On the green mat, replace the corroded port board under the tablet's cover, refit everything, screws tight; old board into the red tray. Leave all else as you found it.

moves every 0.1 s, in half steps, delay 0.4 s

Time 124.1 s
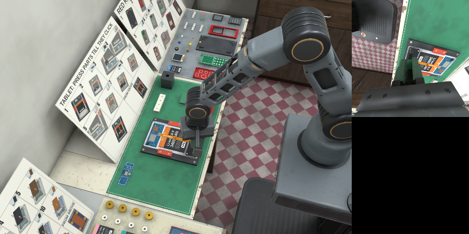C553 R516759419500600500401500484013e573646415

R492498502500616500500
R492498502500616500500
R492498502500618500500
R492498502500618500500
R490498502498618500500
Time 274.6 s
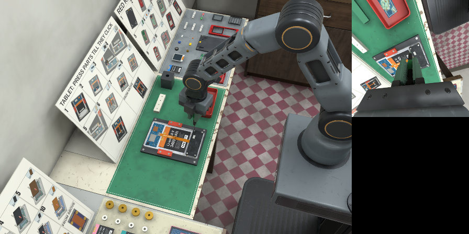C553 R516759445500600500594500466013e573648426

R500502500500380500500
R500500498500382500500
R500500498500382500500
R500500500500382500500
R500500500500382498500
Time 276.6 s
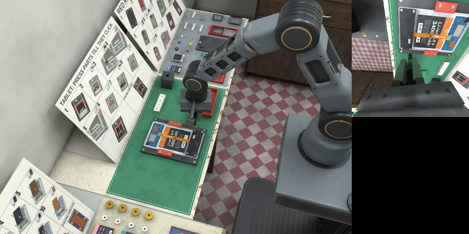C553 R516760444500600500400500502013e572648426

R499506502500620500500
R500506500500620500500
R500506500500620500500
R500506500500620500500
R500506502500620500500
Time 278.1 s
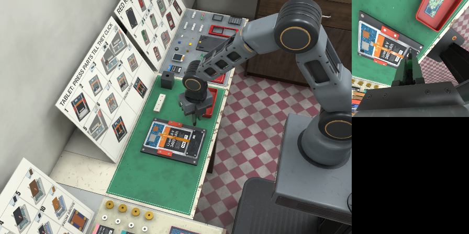C553 R516760445500600499598500518013e572649426

R500506500500620502500
R500506500502616500500
R500506500500588500500
R500506500500558500500
R500506500500544500500
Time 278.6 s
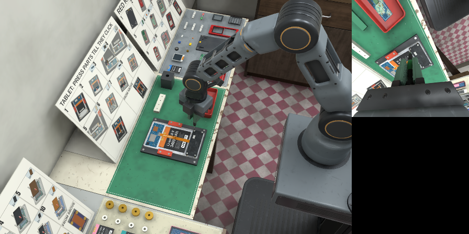C553 R517760444500600499562500422013e572648426

R500506500500542500500
R500506500500540500500
R500504500500538500500
R500498500502524500500
R500492500500502500500
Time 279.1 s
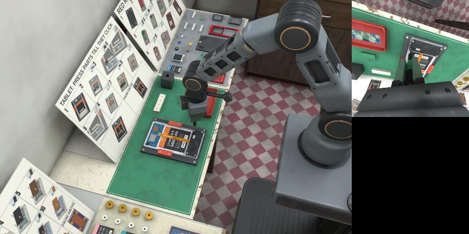C553 R516760444500600499509499400013e572649426

R500492500500454500500
R500496502500408500500
R500498500500386500500
R500500500500382500500
R500500500500382500500
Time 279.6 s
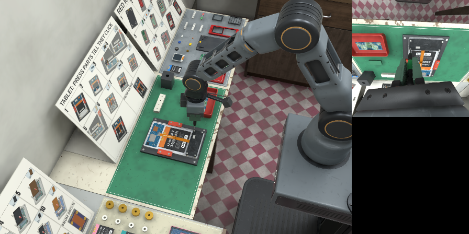C553 R517759444500600499505499400013e572648426

R498500500498382500500
R498500500498382500500
R500500502500382500500
R500502500500382500500
R500500500500380500500
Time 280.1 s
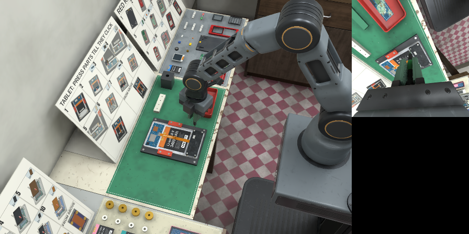C553 R516759444500600500590500456013e573648426

R500500500500382500500
R500500500500382500500
R500502500500382500500
R500500500500380500500
R500500498500382500500
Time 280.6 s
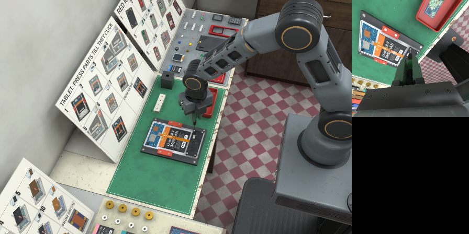C553 R516759445500600500581500559013e573648426

R500500498500382500500
R500502500500382500500
R500500500500380500500
R500500500500382500500
R500500500500382500500
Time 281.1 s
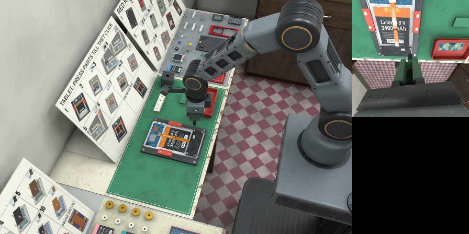C553 R516759444500600500486500599013e572648426

R500500500500382500500
R500500500500388500500
R500500500500428500500
hold
hold
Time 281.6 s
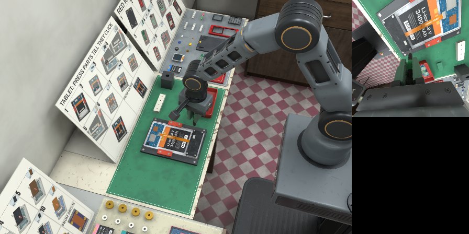C553 R516759444500600499406500533013e572648426

R500500500500500500500
hold
R502506500
R502510501500508500500
R500508502500548500500
R500506500500592500500
R500506500502614500500
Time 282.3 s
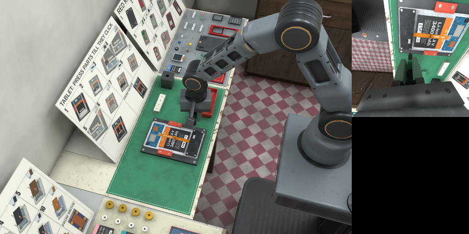C553 R516759444500600499400500502013e572648426

R500506500502620500500
R500506502500620500500
R499506502500620500500
R500506502500620500500
R500506502500620500500
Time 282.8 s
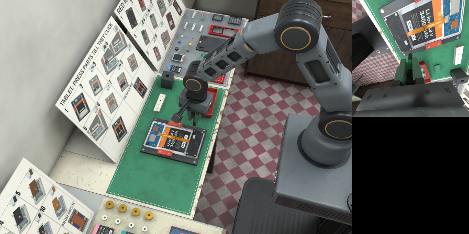C553 R516760444500600500422500563013e572648426

R500506502500620500500
R500506502500620500500
R500506500502620500500
R500506500502620500500
R500506502500620500500
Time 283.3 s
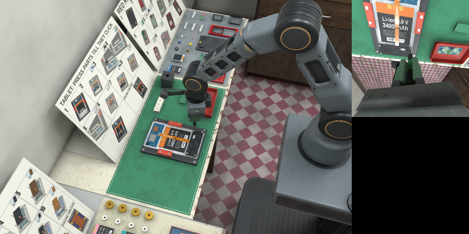C553 R516760444500600499519501598013e572649426

R500506502500620500500
R500506502500622500500
R500506500500622500500
R500506502500620500500
R500506500502618500500
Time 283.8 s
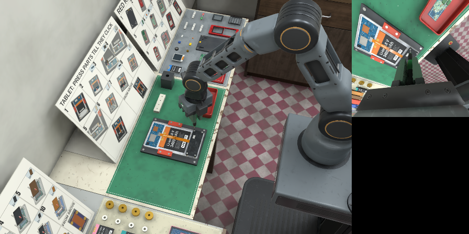C553 R516760444500600499596500529013e572649426

R500506500502620500500
R500506500502620501500
R500506502500620502500
R500504500500612500500
R500498500500572500500
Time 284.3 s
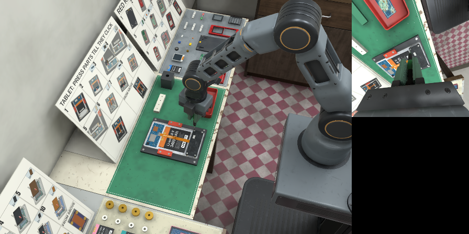C553 R516760444501600499570499429013e572649426

R500494500502520500500
R500492502502458500500
R500494500500410500500
R498498500498386500500
R500500500500382500500
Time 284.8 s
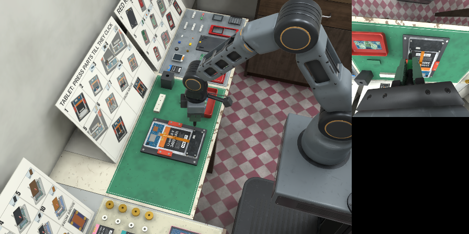C553 R517760444500600499493499400013e572648426

R500500502500382500500
R500500500500382500500
R498500500500382500500
R500500500500382500500
R500500500500382498500
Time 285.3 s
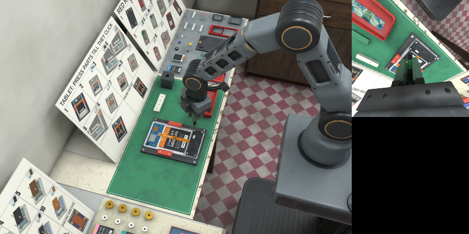C553 R517759445500600500571500430013e573648426

R500500500500380498500
R498502500500380500500
R500502500498382500500
R500500500500382500500
R500500500500382500500
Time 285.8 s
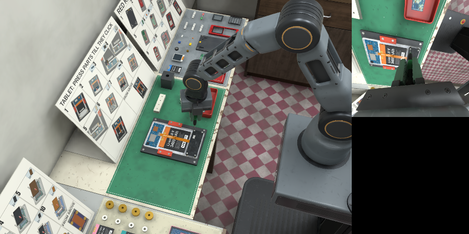C553 R516759445500600500595500530013e572648426

R500500498500382500500
R500500500500382500500
R500500500500380500500
R502500500500382500500
R502502500500382500500
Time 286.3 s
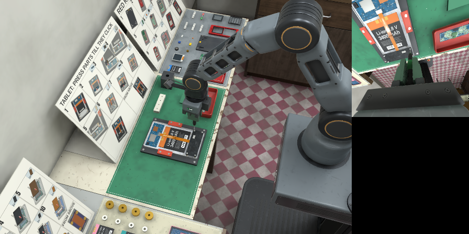C553 R516759444500600500518500598013e572648426

R500500500500380500500
R500500500500382500500
R500500500500390500500
R500500500500430500500
R500500500500472500500
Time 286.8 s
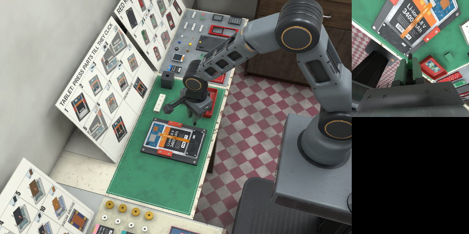C553 R516759444500600500421500562013e572648426

hold
hold
R500506500
R500510500500508500500
R500508500500548500500
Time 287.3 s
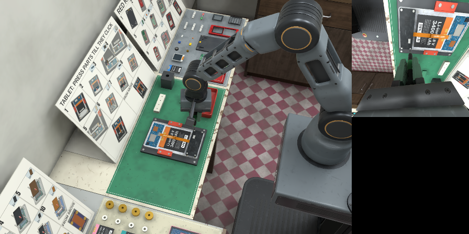C553 R516759444500600500400500502013e572648426

R500506500500592500500
R500506500500614500500
R500506500500618500500
R500506500500620500500
R500506500500620500500
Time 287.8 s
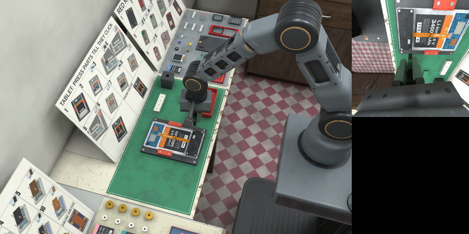C553 R516760444500600499403500525013e572648426

R500506502500620500500
R500506502500620500500
R500506502500622500500
R500506502500620498500
R500506502500620500500
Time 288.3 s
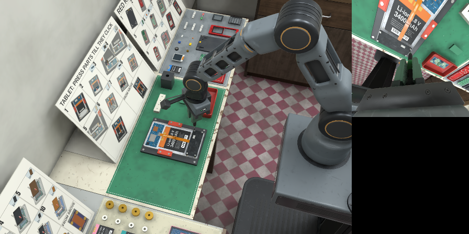C553 R516760444500600500476500597013e572648426

R500506500500620500500
R500506500502620500500
R500506500502620500500
R500506502500620500500
R500506502500620500500
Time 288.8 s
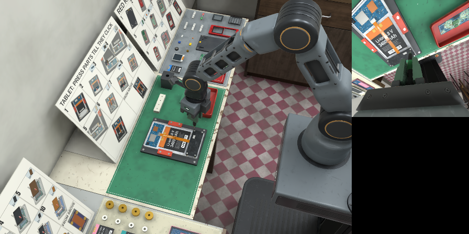C553 R516760444500600499575501566013e572649426

R500506502500620500500
R500506500502620500500
R502506500502622500500
R502506500502614500500
R502506500500588502500
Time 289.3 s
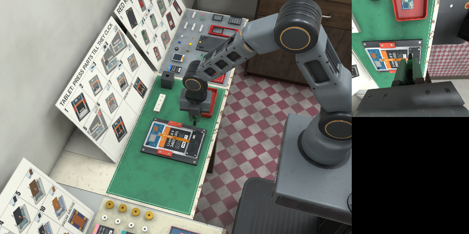C553 R516760445500600499594499465013e572649426

R500506502500560500500
R500506500500544500500
R500506500500540500500
R500506500502540500500
R500504500500538500500
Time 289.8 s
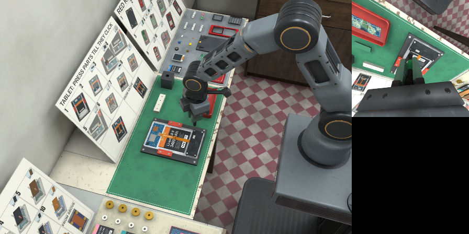C553 R517760444500600500527500404013e572648426

R500498502500524500500
R500494502500502500500
R500492500502454500500
R500494500502408500500
R500498500500386500500
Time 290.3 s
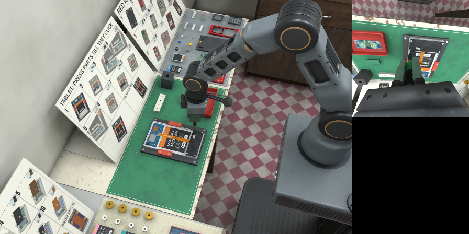C553 R517760444500600499493499400013e572648426

R498500500498382500500
R500500500498382500500
R500500500500382500500
R500500502500382500500
R498500500500382500500
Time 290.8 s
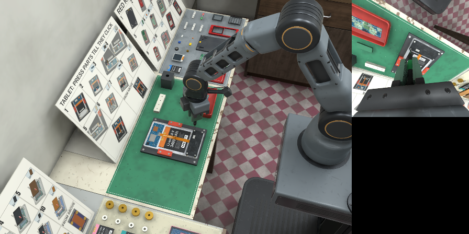C553 R517759444500600500555500416013e573648426

R500500500500382500500
R500502500500382500500
R500502500500382500500
R498500500500382500500
R500500500500382500500
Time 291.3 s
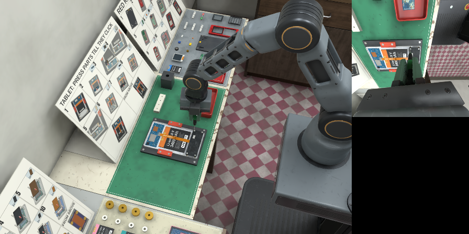C553 R516759445500600500600500509013e572648426

R500500500500380500500
R500500500500380500500
R500500498500382500500
R500502498500382500500
R500502500500382500500
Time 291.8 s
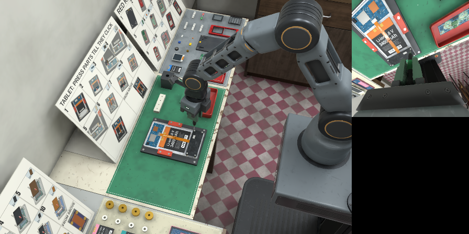C553 R516759445500600499539501592013e572648426

R500500500500382500500
R502500500500380500500
R502500500500382500500
R500500500500390500500
R500500500500430500500
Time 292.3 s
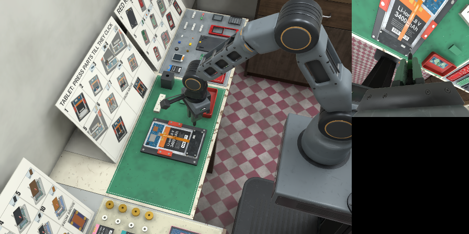C553 R516759444500600499437501577013e572648426

R500500500500472500500
hold
hold
R500504500
R500510500500508500500
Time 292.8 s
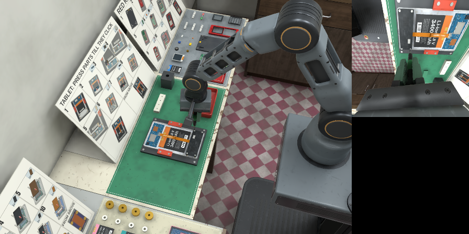C553 R516760444500600500400500503013e572648426

R500508500500548500500
R500506502500592500500
R500506502500614500500
R500506500502618500500
R498506500502620500500
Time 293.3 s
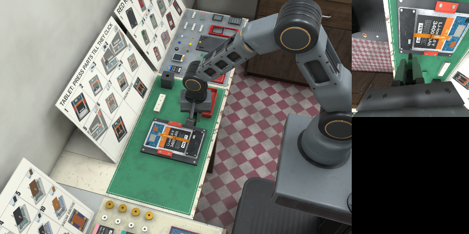C553 R516760444500600499400500508013e572649426

R500506500500620500500
R500506502500622500500
R500506502500620500500
R500506502500620500500
R500506502500620500500
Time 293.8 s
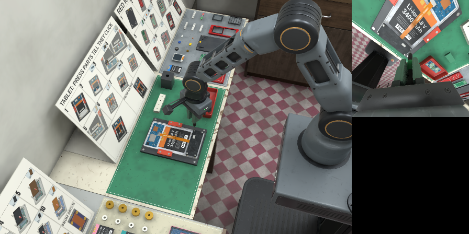C553 R516760444500600500455500590013e572649426

R500506500500620500500
R500506500502620500500
R500506500502620500500
R500506502500620500500
R500506502500620502500
